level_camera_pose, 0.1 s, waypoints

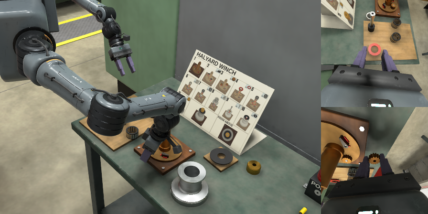R -20 972 1008, -32 94 15, -42 0 -91, 32. L -122 892 1471, 39 70 -59, -83 0 -55, 44. Base. Camera 1050, 2 60 80, 100 -3 0
R495743502468594515458500409032 L469723618539570441417500445044 B500500500

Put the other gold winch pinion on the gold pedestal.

R501741500468594514461500408000 L470723618540570441417500444044
